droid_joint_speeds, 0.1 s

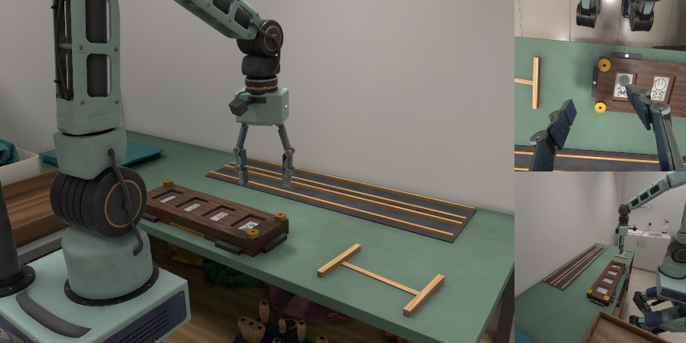R joints -6 0 -14 121 0 59 152, 383 -48 162, 1 0 -100, -34 94 -1, 80. Torso joints 259. Base. Camera -336 -601 512, 73 58 -35, 61 -79 -3

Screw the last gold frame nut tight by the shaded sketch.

done
